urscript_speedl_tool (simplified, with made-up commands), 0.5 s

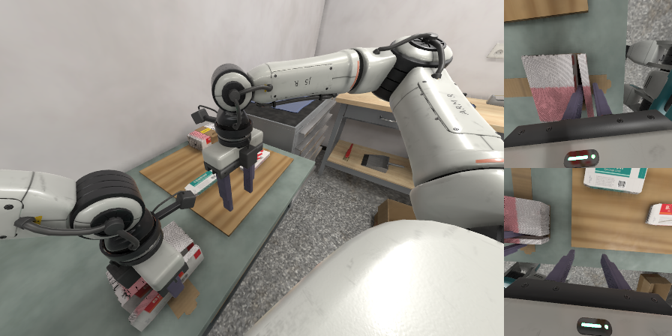R -34 331 287, 0 100 0, 63 0 78, 65. L -169 413 117, -1 100 -3, 84 0 -54, 24. Base. Camera 1314, 0 64 77, 100 0 0

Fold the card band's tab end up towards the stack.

right: speedl(in_tool([0.000, 0.000, 0.000, 0.00, 0.00, 0.00]), a=5)
right: rq_move(125)
left: speedl(in_tool([-0.001, 0.000, -0.026, 0.00, 0.00, 0.00]), a=5)
left: rq_move(217)
set_base([0.000, 0.000, 0.000])
